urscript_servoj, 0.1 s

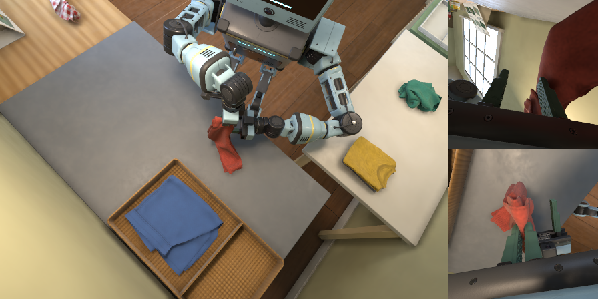R joints 145 5 -85 65 -74 104 -46, 556 -1 224, 0 1 -100, -94 -33 -1, 6. L joints 105 45 -84 116 151 -1 103, 521 -13 135, 32 -95 -1, 95 32 2, 45. Torso joints 294. Base. Camera 981 25 1041, -37 0 -93, -34 93 14
servoj([2.5222, 0.0919, -1.4816, 1.1382, -1.2922, 1.8137, -0.8076]) # right
rq_move(241) # right
servoj([1.8349, 0.7814, -1.4610, 2.0298, 2.6390, -0.0114, 1.7911]) # left
rq_move(150) # left
set_torso([0.294])
set_base([0.000, 0.000, 0.0000])

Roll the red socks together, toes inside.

servoj([2.5066, 0.1070, -1.4850, 1.1770, -1.2952, 1.7992, -0.7845]) # right
rq_move(248) # right
